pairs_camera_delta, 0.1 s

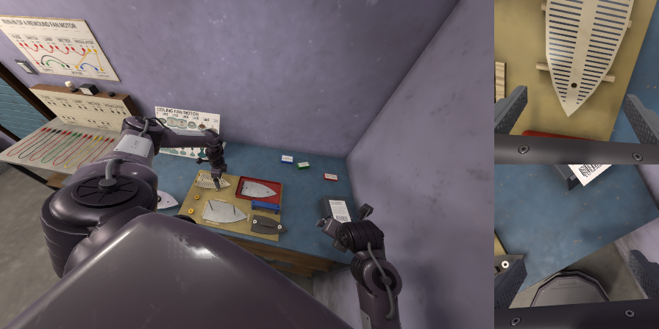R 306 244 574, 20 37 91, 81 46 -37, 110. L -147 73 916, 0 63 78, 12 -77 62, 103. Head 36 51. Camera 838, 0 -63 -78

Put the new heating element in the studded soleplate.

R: position x=+0 y=+0 z=+0 | L: position x=-44 y=-6 z=+5 rotation rx=-0.1 ry=+1.9 rz=+2.3 | head pan=-0.1 tilt=+0.0
